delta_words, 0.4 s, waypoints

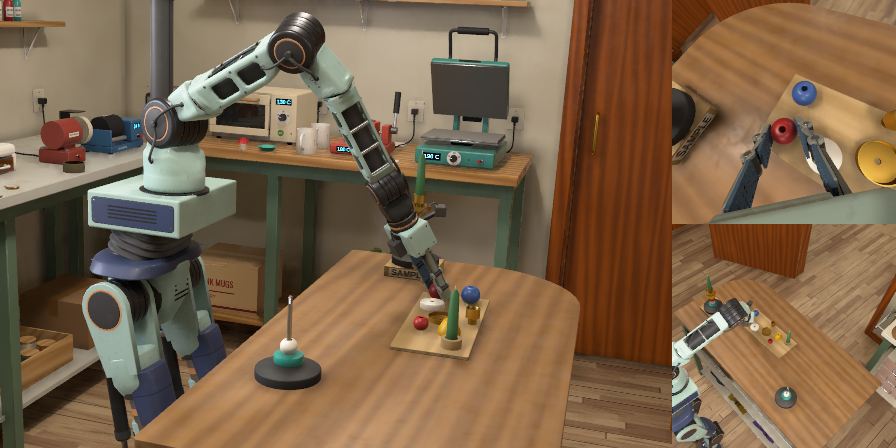R 250 590 1881, 47 85 26, 47 1 -88, 39. Base. Camera 624, 1 24 97, 100 -4 0

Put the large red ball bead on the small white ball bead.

R left 1 up 17 near 1 close 9
